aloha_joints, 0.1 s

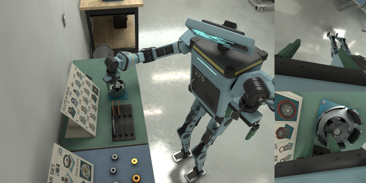R joints 62 36 -33 73 48 -103 94, 561 -380 98, 9 -1 -100, -98 -18 -9, 40. L joints 20 125 17 110 133 -101 26, 276 408 446, 0 0 -100, 0 -100 0, 110. Torso joints 513. Base. Camera 879 732 1217, -29 -63 -71, -90 43 -1
[0.342, 2.178, 0.292, 1.921, 2.321, -1.769, 0.462, 1.00, 1.084, 0.626, -0.583, 1.269, 0.844, -1.804, 1.645, 0.36, 0.513, 0.000, 0.000, 0.000]

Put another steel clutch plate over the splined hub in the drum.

[0.343, 2.178, 0.292, 1.921, 2.321, -1.769, 0.462, 1.00, 1.002, 0.658, -0.575, 1.494, 0.780, -1.767, 1.765, 0.36, 0.513, 0.000, 0.000, 0.000]
